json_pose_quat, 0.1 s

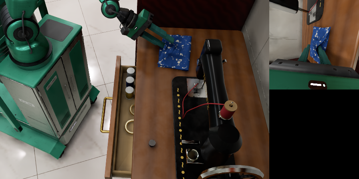R 792 166 877, 85 18 -50, -49 -11 -86, 38. Camera 968 -622 1697, -21 52 -83, 92 40 2
{"arm": {"position": [0.792, 0.166, 0.877], "rotation": [0.386, -0.674, 0.545, -0.315], "gripper": 0.038}}

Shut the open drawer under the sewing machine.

{"arm": {"position": [0.775, 0.163, 0.894], "rotation": [0.366, -0.685, 0.557, -0.294]}}
